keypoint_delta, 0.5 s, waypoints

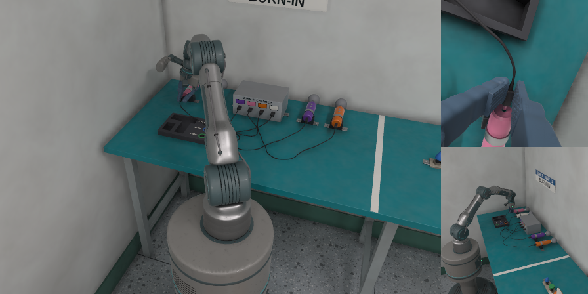R -187 892 1524, -28 96 8, -89 -29 34, 10. Base. Camera 1724, -1 61 79, 100 1 0

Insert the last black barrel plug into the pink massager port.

R502500507491497501509503495 B500500500
